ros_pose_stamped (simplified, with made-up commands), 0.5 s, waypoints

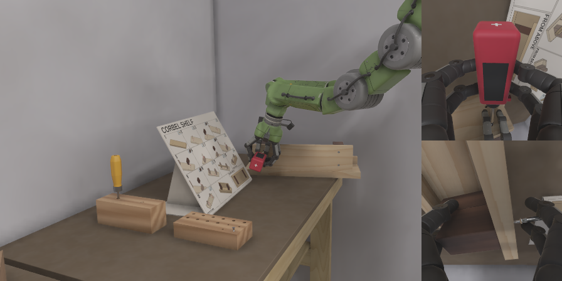R 642 -282 92, 18 -1 -98, -2 100 -1, 88, tips 18 -52 147, 18 53 147, -18 52 147, -18 -65 144. L 600 -98 100, 36 -12 -93, 92 22 32, 34, tips 18 28 142, 18 -22 141, -18 -22 139, -18 28 144. Base. Camera 102 1188 420, 47 -87 -17, -88 -47 -4
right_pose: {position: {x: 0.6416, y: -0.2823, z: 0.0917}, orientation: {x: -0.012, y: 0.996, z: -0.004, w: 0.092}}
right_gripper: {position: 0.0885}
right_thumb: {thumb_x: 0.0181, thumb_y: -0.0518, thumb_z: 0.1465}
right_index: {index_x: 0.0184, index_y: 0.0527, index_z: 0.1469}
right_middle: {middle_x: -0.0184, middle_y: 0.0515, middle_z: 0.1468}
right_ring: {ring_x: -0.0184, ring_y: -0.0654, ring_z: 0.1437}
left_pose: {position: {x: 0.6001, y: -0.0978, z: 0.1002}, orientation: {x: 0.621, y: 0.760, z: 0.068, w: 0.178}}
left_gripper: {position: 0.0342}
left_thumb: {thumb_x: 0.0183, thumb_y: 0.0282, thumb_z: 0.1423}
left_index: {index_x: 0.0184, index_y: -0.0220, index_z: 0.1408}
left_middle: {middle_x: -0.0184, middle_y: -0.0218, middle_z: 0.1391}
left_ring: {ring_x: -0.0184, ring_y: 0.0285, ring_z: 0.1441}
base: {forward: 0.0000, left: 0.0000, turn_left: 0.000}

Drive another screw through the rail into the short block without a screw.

right_pose: {position: {x: 0.6371, y: -0.2687, z: 0.0874}, orientation: {x: -0.015, y: 0.996, z: -0.001, w: 0.087}}
right_thumb: {thumb_x: 0.0181, thumb_y: -0.0515, thumb_z: 0.1465}
right_index: {index_x: 0.0184, index_y: 0.0523, index_z: 0.1470}
right_middle: {middle_x: -0.0184, middle_y: 0.0516, middle_z: 0.1468}
right_ring: {ring_x: -0.0184, ring_y: -0.0119, ring_z: 0.1411}
left_pose: {position: {x: 0.6032, y: -0.1112, z: 0.1063}, orientation: {x: 0.626, y: 0.754, z: 0.071, w: 0.185}}
left_gripper: {position: 0.0189}
left_thumb: {thumb_x: 0.0183, thumb_y: -0.0248, thumb_z: 0.1073}
left_index: {index_x: 0.0184, index_y: 0.0370, index_z: 0.0899}
left_middle: {middle_x: -0.0184, middle_y: 0.0354, middle_z: 0.0941}
left_ring: {ring_x: -0.0184, ring_y: -0.0373, ring_z: 0.0841}
